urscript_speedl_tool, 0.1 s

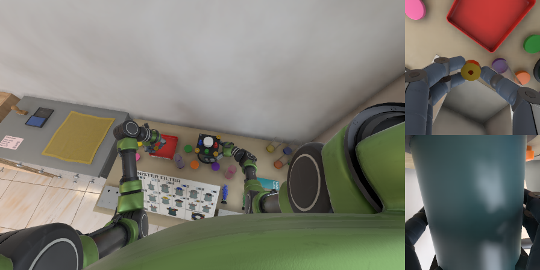R 34 909 373, -97 21 9, -9 0 -100, 99, tips 0 -56 145, 12 60 147, -12 60 147. L -239 801 335, -3 100 -1, 94 3 34, 17, tips 0 17 145, 12 -17 146, -12 -16 145. Base. Head -14 63. Camera 985, 0 89 46, 100 0 0

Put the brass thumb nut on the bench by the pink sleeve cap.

speedl(in_tool([0.000, 0.000, 0.000, 0.00, 0.00, 0.00]), a=5) # right
rq_move(84) # right
set_thumb([0.000, 0.000, 0.000]) # right
set_index([0.000, 0.000, 0.000]) # right
set_middle([0.000, 0.000, 0.000]) # right
speedl(in_tool([-0.012, -0.209, 0.118, 0.03, 0.01, 0.11]), a=5) # left
rq_move(251) # left
set_thumb([0.000, 0.000, 0.000]) # left
set_index([0.000, 0.000, 0.000]) # left
set_middle([0.000, 0.000, 0.000]) # left
set_base([0.000, 0.000, 0.00])
set_head([0.00, 0.00])
